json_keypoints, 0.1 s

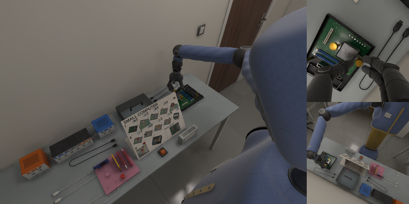R 815 -599 81, -1 -1 -100, 89 45 -1, 23, tips 0 -23 177, 15 22 178, -15 22 178. Base. Camera 135 196 1065, 52 -42 -74, -65 -76 -3
{"arm": {"points": [815.9, -597.7, 201.4, 796.3, -608.6, 81.6, 834.3, -589.5, 81.2], "thumb": [0.0, -23.2, 176.5], "index": [15.2, 21.8, 178.3], "middle": [-15.2, 22.0, 178.0]}, "base": [0.0, 0.0, 0.000]}

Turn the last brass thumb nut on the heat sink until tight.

{"arm": {"points": [816.6, -598.9, 201.3, 803.0, -616.9, 81.5, 829.9, -583.5, 81.1], "thumb": [0.0, -22.8, 176.5], "index": [15.2, 22.0, 178.3], "middle": [-15.2, 22.2, 178.0]}}
